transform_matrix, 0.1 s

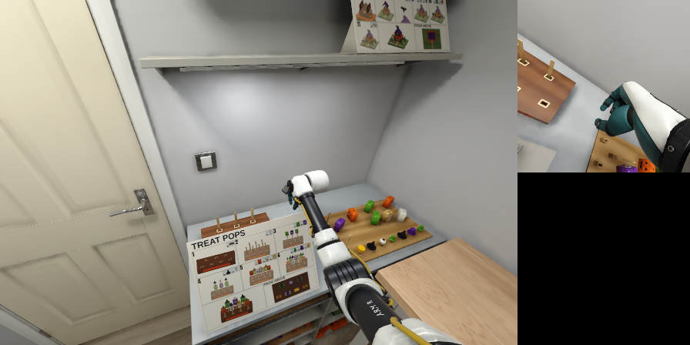R 592 -428 179, 1 0 -100, 99 -11 1, 8, tips 15 30 125, 15 63 126, 6 43 74, -10 41 66, -21 39 59. Base. Head -23 33. Camera 74 -41 759, 77 -33 -55, -40 -92 0
matrix: 0.108 0.994 0.006 0.592 0.994 -0.108 0.003 -0.428 0.004 0.005 -1.000 0.179; gripper: 0.008; thumb: 0.015 0.030 0.125; index: 0.015 0.063 0.126; middle: 0.006 0.043 0.074; ring: -0.010 0.041 0.066; little: -0.021 0.039 0.059
base: 0.000 0.000 0.000
head: -0.409 0.574

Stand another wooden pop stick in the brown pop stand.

matrix: 0.099 0.995 0.005 0.570 0.995 -0.099 0.004 -0.493 0.005 0.004 -1.000 0.172; index: 0.016 0.064 0.125; ring: -0.010 0.040 0.065
